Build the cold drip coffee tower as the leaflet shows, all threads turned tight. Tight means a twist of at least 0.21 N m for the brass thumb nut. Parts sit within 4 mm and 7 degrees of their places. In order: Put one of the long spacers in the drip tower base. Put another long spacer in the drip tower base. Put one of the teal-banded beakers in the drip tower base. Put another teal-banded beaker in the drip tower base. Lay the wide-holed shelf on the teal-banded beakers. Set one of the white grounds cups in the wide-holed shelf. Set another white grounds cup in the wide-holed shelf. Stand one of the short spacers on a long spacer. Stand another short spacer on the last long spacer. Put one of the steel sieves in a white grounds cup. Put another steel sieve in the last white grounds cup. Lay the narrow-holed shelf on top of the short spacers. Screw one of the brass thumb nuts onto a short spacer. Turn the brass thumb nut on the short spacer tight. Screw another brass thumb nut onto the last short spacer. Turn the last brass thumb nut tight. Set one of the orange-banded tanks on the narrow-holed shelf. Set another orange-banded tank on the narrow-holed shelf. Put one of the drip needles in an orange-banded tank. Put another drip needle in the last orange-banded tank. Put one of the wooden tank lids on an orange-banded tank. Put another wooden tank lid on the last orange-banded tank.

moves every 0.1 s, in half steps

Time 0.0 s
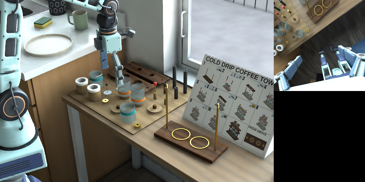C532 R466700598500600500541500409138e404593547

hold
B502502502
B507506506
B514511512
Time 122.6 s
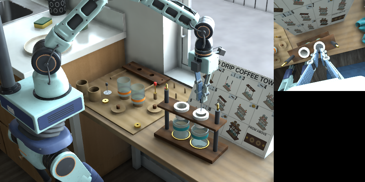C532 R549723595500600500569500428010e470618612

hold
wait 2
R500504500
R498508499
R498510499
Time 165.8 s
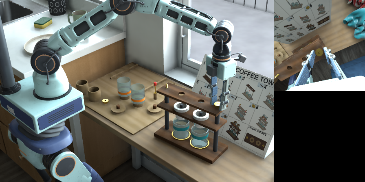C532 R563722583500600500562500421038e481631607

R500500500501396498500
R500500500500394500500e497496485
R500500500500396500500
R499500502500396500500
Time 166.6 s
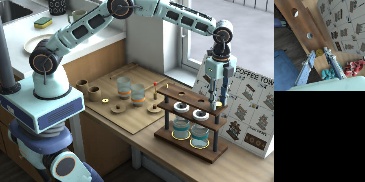C532 R563722583500600500579500562038e479629598

R500500500500432500500
R502500501500452500500
R500500500500472500500
R500500500500486500500
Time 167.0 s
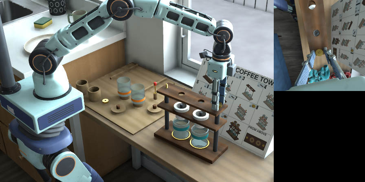C532 R563722583500600500555500583038e479629596

R500500500
hold
R498500499500502500480
hold
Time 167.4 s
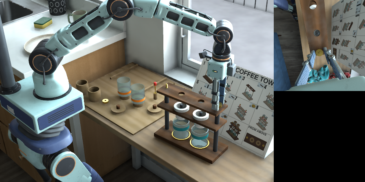C532 R563722583500600500555500584032e479629596

R500500500
hold
hold
hold
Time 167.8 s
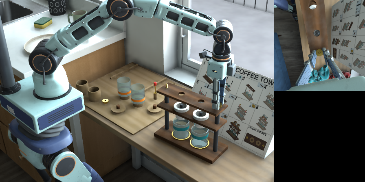C532 R563722583500600500555500584027e479629596

R500500500500506500500
R500500500500542500500
R500500500500582500500
R500500500500602500500e504502527
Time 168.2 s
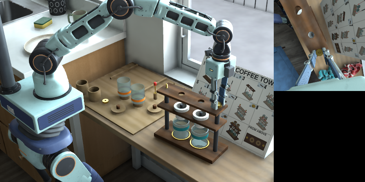C532 R563722583500600500584500554027e479629597

R501500498500604500500
R500500500500602500500
R500500500500602500500
R500500500499604502500
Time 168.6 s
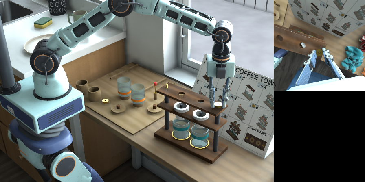C532 R563722583500600500598500479027e480629602

R500500500499604502500
R500500500500602500500
R498500499500604500500
R498500499500604503500
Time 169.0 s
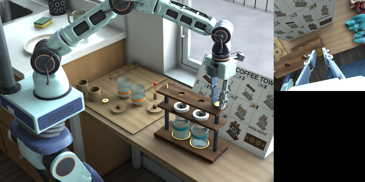C532 R563722583501600500554500416027e481630607

R498500499500602503500e508514525
R500500500500602500500
R500500500500604500500
R500500500502604501500
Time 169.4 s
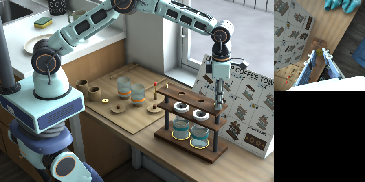C532 R563722583500600500479500402027e482632612

R500500500502602501500
R500500500502604501500
R500500500500604500500
R500500500500602500500
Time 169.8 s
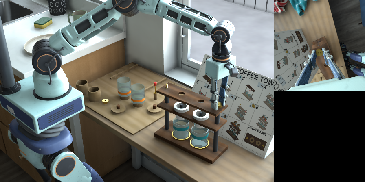C532 R563722583500600500416500446027e483634615

R500500500500604500500
R500500500500604500500e508518522
R500500500500604500500
R500500500500604500500
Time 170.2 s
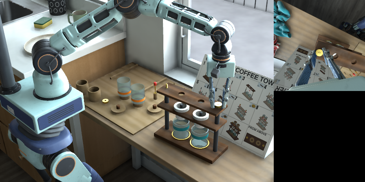C532 R563722583500600500402500522027e484637620

R500500500500602500500
R500500500500602500500
R500500500500604500500
R500500500502604501500
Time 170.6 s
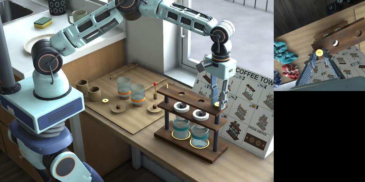C532 R563722583500600500446500584027e485640623

R501500498502596501500
R503500500500560500500
R503500500500522500500
hold
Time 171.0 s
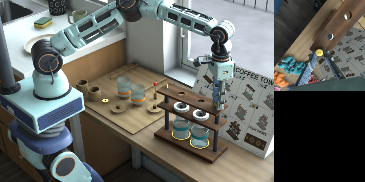C532 R563722583500600500480500598027e485642624

hold
R500500500500500500500
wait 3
R500500500500500500511
hold
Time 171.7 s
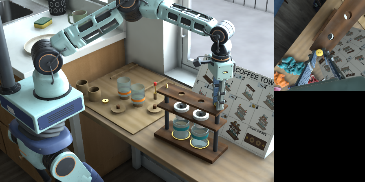C532 R563722583500600500481500598030e485641624

hold
R500500500
R500500500500496500500
R500500500500462500500
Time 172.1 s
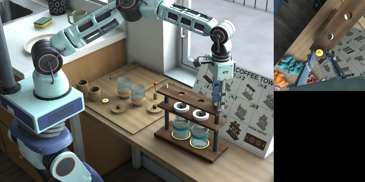C532 R563722583500600500476500597038e485641624

R500500500500422500500
R500500500500400500500
R500500500500394500500
R500500500500396500500
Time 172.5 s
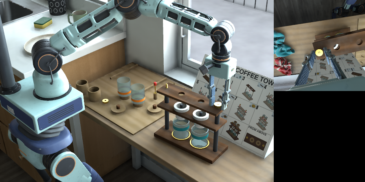C532 R563722583500600500416500555038e484638621

R500500500500396500500e497490487
R500500500500396500500
R500500500500396500500
R498500499500396500500
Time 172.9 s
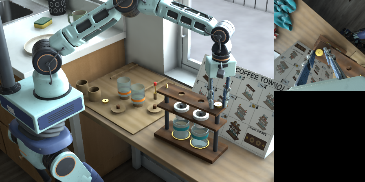C532 R563722583500600500402500479038e483636618

R500500500500396500500
R502500501500396500500
R500500500500396500500
R500500500500396500500e497492485
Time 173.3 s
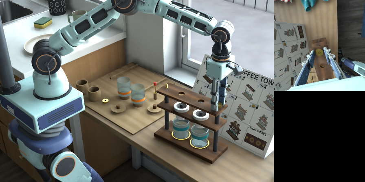C532 R563722583500600500446500416038e482633613

R500498500500394500500
R500500500500394500500
R501500498500396500500
R500500500500396500500
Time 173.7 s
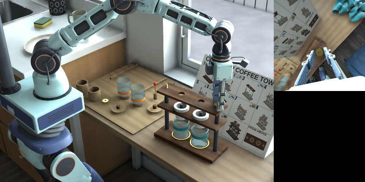C532 R563722583500600499523499403038e481631609

R500500500500396500500
R498500499500396500500
R500500500502394501500e497498482
R500500500500396500500
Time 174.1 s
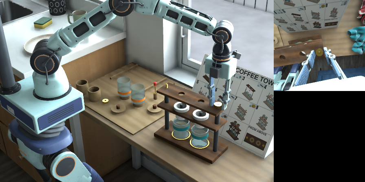C532 R563722583500600500586500449038e481630605

R500500500500396500500
R500498500500398500500
R501500498501396498500
R500500500501396498500
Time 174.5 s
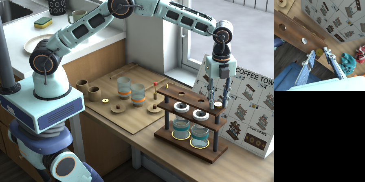C532 R563722583500600500597500525038e480629600

R500500500500398500500
R500500500500410500500
R500502500500426500500
R500500500500448500500
